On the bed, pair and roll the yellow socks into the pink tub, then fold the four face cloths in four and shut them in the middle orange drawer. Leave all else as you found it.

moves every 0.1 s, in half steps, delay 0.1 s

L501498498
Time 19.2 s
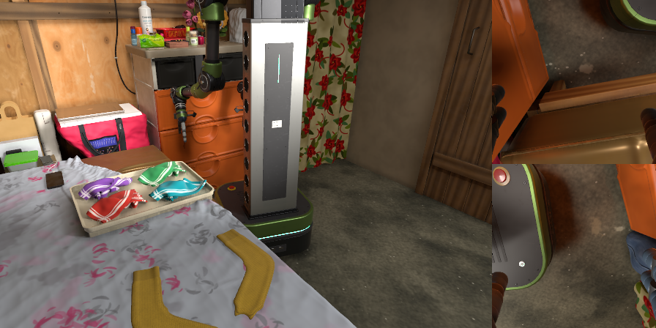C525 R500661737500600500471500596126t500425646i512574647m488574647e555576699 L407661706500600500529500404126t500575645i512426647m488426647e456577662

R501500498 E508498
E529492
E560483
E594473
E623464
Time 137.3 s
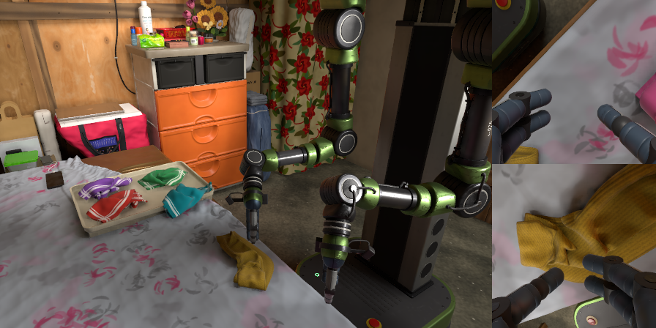C525 R502659465500593463500537593018t500482645i512517646m488517646e580606538 L547650404500600500473500404045t500532646i512470646m488470647e634607441

R507512465502510501500
R508516463503512499500
R508518463501512498500
R506522466503512499500
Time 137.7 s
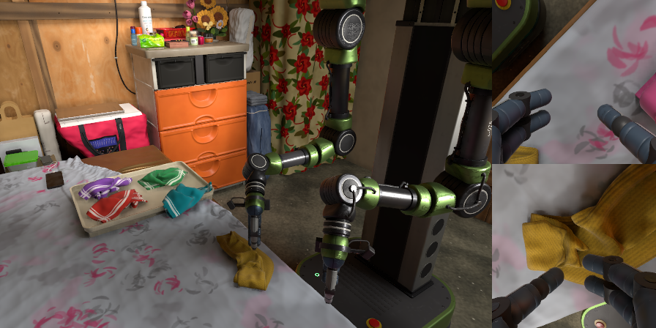C525 R504662459498594465505535593018t500482645i512517646m488517646e579606539 L547650404500600500473500404045t500532646i512470646m488470647e634607441

R505526468502512501500
R506530475502514501500
R505534480500514500500
R504534486500512500500
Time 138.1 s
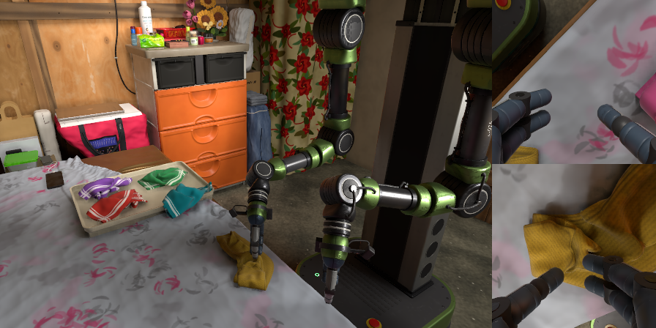C525 R504666454496594466511534593018t500482645i512517646m488517646e578606539 L547650403500600500473500404045t500532646i512470646m488470647e634607441

R502534489500510500500
R501530494500508500500
R499522497
R500514500
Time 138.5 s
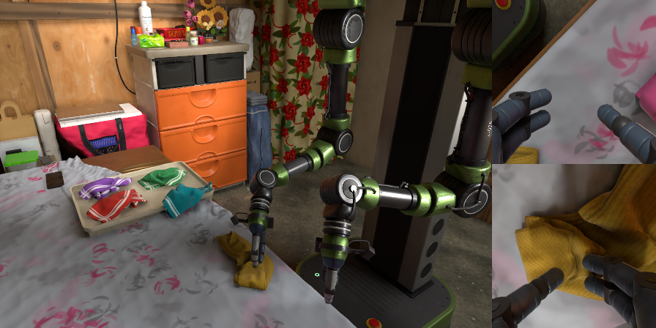C525 R504672452494594467517534593018t500482645i512517646m488517646e577606539 L547650403500600500473500404045t500532646i512470646m488470647e634607441

hold
hold
hold
R500500496
R500500493
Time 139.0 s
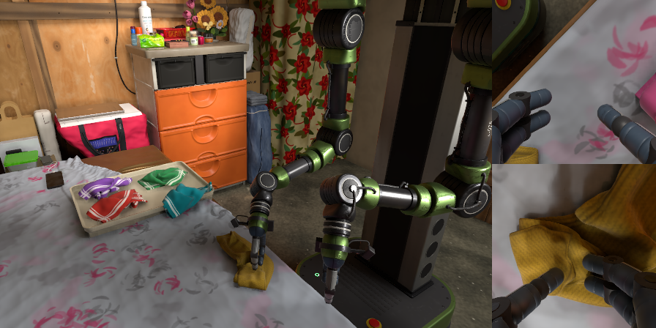C525 R504673452494594467517534592018t500482645i512517646m488517646e577606539 L547650403500600500473500404045t500532646i512470646m488470647e634607441

R498500487
R497498482
R496498479
R497498477
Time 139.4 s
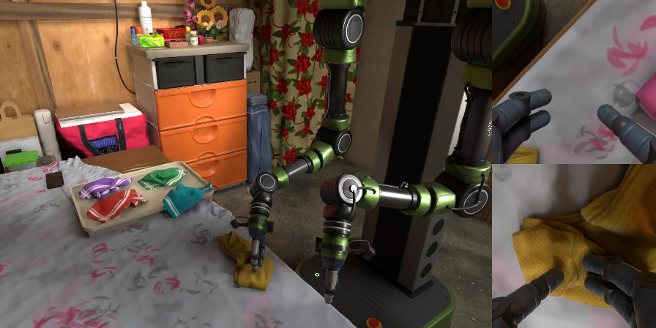C525 R504673450494594467517534592018t500482645i512517646m488517646e575607538 L547650403500600500473500404045t500532646i512470646m488470647e634607441

R496500476
R496500476
R496500476
R497500477
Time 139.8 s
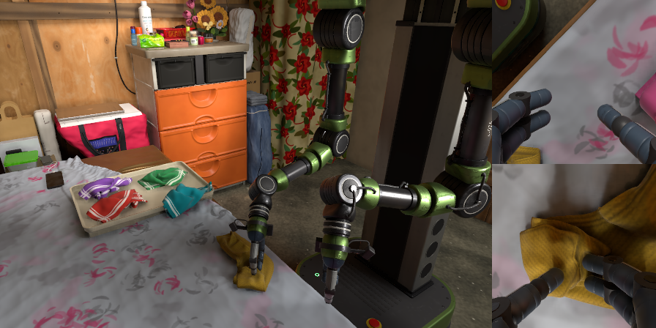C525 R503673446494594467517534592018t500482645i512517646m488517646e573607536 L547650403500600500473500404045t500532646i512470646m488470647e634607441

R497498482
R497498486
hold
hold
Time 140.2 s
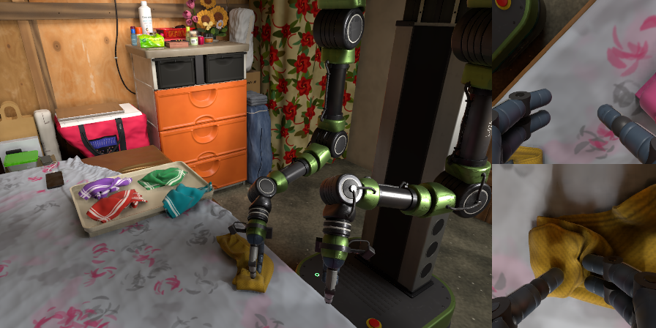C525 R503673443494594467517534592018t500482645i512517646m488517646e571607535 L547650403500600500473500404045t500532646i512470646m488470647e634607441

Ri500501500
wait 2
R501500498
R500500496500502500500t500503499i500497499m500497499
R501500491t500506498i500495499m500495499
R498498487t500506498
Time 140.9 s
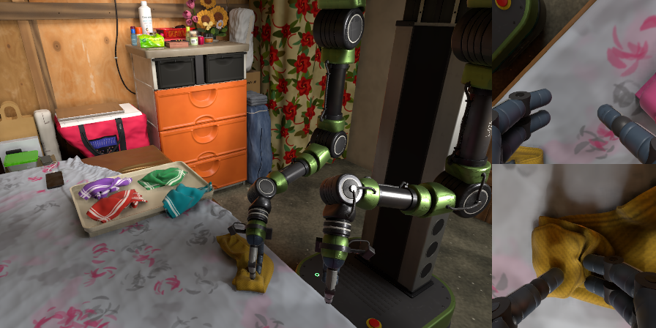C525 R502673442494594467518534592016t500483645i512516646m488516646e571607534 L547650403500600500473500404045t500532646i512470646m488470647e634607441

R498498485499500502500i500496499
R498498485t500496502i500503501m500504501
R498498487
R499498490m500504501
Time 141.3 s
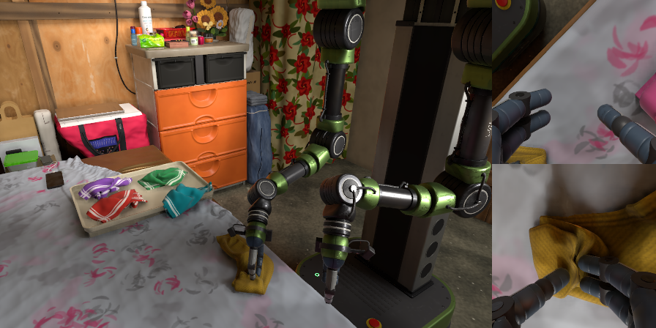C525 R502673440493594466518534592011t500485644i512514646m488514646e570607533 L547650403500600500473500404045t500532646i512470646m488470647e634607441

R500492496503500499500
R501486498505500499500
R501476498510500499500
R501470498514500497500
